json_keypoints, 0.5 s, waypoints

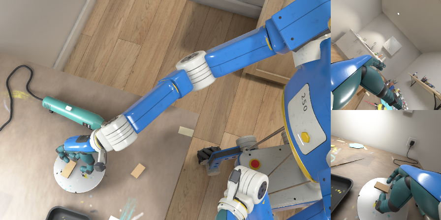R 754 -19 74, 28 36 -89, 79 -61 0, 22, tips 17 21 106, 17 73 107, 6 44 74. L 513 289 353, 98 15 10, 16 -98 -10, 96, tips 15 12 123, 21 -106 124, 4 -106 125. Base. Camera 559 344 1239, -7 -39 -92, -99 17 0
{"right": {"points": [720.6, -62.2, 181.5, 737.3, -6.6, 74.4, 770.5, -32.0, 74.6], "thumb": [17.2, 21.2, 106.3], "index": [16.6, 72.5, 107.3], "middle": [6.0, 43.6, 73.5]}, "left": {"points": [394.9, 271.8, 340.6, 522.0, 232.4, 347.1, 503.8, 346.3, 359.0], "thumb": [15.1, 11.9, 123.1], "index": [21.2, -105.6, 124.3], "middle": [4.1, -106.1, 125.3]}, "base": [0.0, 0.0, 0.000]}

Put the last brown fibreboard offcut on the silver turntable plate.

{"right": {"points": [596.8, -53.6, 162.9, 618.1, -0.9, 55.1, 648.1, -29.7, 55.0], "thumb": [17.0, 20.8, 105.9], "index": [16.3, 72.5, 107.2], "middle": [6.0, 43.9, 73.9]}, "left": {"points": [394.7, 271.4, 340.6, 521.9, 232.0, 347.1, 503.6, 345.9, 359.2]}, "base": [0.1, 0.1, 0.000]}
